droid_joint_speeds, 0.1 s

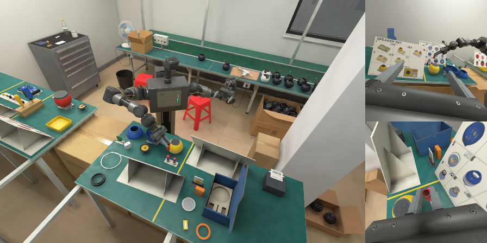R joints 128 30 -122 101 -27 5 -54, 654 -98 178, 54 54 -64, 71 -71 0, 20. L joints 7 67 65 135 -65 29 -69, 368 379 297, 69 -72 -7, -72 -69 -2, 110. Torso joints 636. Base. Camera 1438 -229 1140, -70 20 -68, 22 97 5

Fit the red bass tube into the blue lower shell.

[0.00, 0.00, 0.00, 0.00, 0.00, 0.00, 0.00, 1.00, 0.00, 0.01, -0.02, 0.01, 0.02, -0.02, 0.00, 0.00, 0.000, 0.000, 0.000, -0.56]
